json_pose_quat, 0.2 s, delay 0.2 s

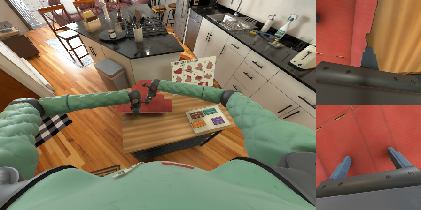R 747 68 18, 9 40 -91, 98 -22 0, 97. L 564 129 53, -4 0 -100, -100 5 4, 0. Base. Head -3 54. Camera 132 -2 778, 58 -3 -82, -5 -100 0
{"right": {"position": [0.747, 0.068, 0.018], "rotation": [0.131, -0.764, -0.610, -0.165], "gripper": 0.097}, "left": {"position": [0.564, 0.129, 0.053], "rotation": [0.013, 0.691, -0.723, -0.014], "gripper": 0.000}, "base": [0.000, 0.000, 0.000], "head": [-0.045, 0.949]}

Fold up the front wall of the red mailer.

{"right": {"position": [0.744, 0.069, 0.006], "rotation": [0.130, -0.766, -0.608, -0.162]}, "left": {"position": [0.625, 0.136, 0.054], "rotation": [-0.008, 0.683, -0.723, 0.105]}, "head": [-0.043, 0.946]}
